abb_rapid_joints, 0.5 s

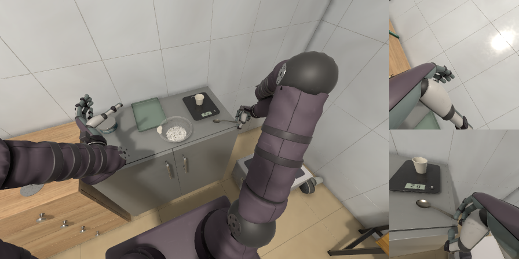R joints 7 21 -36 107 57 23 -57, 494 -474 23, 7 31 -95, 89 -45 -8, 13, tips 16 21 122, 16 63 123, 6 35 80, -9 32 70, -22 32 63. L joints -27 16 -5 141 19 -75 68, 587 98 303, 77 -62 16, -62 -78 -2, 114, tips 15 24 137, 21 -109 141, 4 -109 141, -13 -110 136, -28 -111 118. Torso joints 453. Camera 43 -31 692, 58 -25 -77, -39 -92 0
T_ROB_R: MoveAbsJ [7.0,21.3,-36.2,106.6,56.6,23.0,-56.6], vmax, fine, tool0;
T_ROB_R: g_MoveTo 12.7;
T_ROB_R: Set_thumb [15.7,21.1,121.8];
T_ROB_R: Set_index [15.9,62.8,122.6];
T_ROB_R: Set_middle [6.3,34.9,79.9];
T_ROB_R: Set_ring [-8.9,32.2,70.4];
T_ROB_R: Set_little [-22.4,31.8,62.8];
T_ROB_L: MoveAbsJ [-26.6,16.4,-4.7,141.0,19.0,-75.1,68.4], vmax, fine, tool0;
T_ROB_L: g_MoveTo 114.2;
T_ROB_L: Set_thumb [15.0,24.4,137.4];
T_ROB_L: Set_index [21.1,-109.3,140.6];
T_ROB_L: Set_middle [4.0,-109.3,140.5];
T_ROB_L: Set_ring [-12.6,-110.0,135.9];
T_ROB_L: Set_little [-28.0,-111.1,118.1];
Set_torso [453.1];

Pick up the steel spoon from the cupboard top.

T_ROB_R: MoveAbsJ [-1.6,21.9,-40.6,105.8,49.5,14.8,-53.0], vmax, fine, tool0;
T_ROB_R: g_MoveTo 12.6;
T_ROB_R: Set_thumb [16.1,21.5,121.8];
T_ROB_R: Set_index [15.9,63.2,123.3];
T_ROB_R: Set_middle [6.3,35.0,80.4];
T_ROB_R: Set_ring [-8.9,32.2,70.7];
T_ROB_R: Set_little [-21.6,31.3,62.9];
